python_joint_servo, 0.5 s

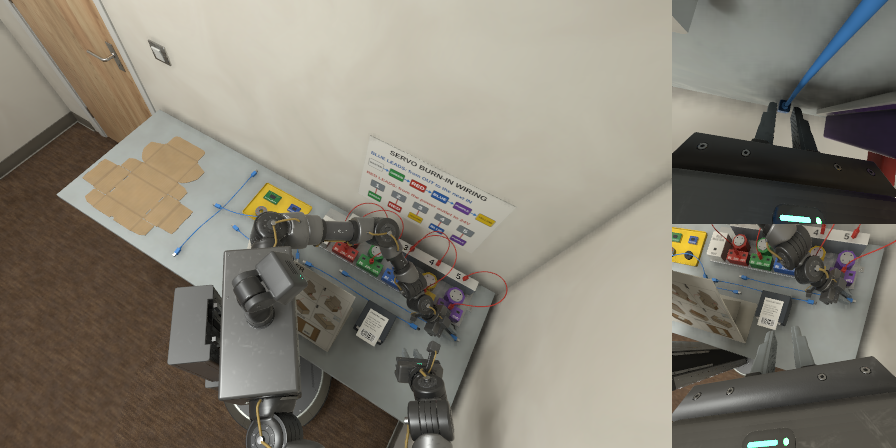R joints 115 42 -94 128 -53 15 107, 443 -100 349, 10 57 -82, 98 -17 0, 22. L joints 74 10 -122 66 0 -20 -77, 709 -8 20, 65 -50 -57, 61 80 0, 21. Torso joints 759. Base. Camera 150 -236 1404, 11 47 -88, 99 -11 6
right.servo_j([2.004, 0.733, -1.634, 2.226, -0.921, 0.270, 1.875])
right.gripper.move(0.022)
left.servo_j([1.299, 0.168, -2.124, 1.159, 0.005, -0.347, -1.348])
left.gripper.move(0.021)
torso.move(0.759)
base.move(0.000, 0.000, 0.000)

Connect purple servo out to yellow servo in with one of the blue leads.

right.gripper.move(0.034)
left.servo_j([1.314, 0.176, -2.118, 1.184, -0.008, -0.357, -1.343])
left.gripper.move(0.000)
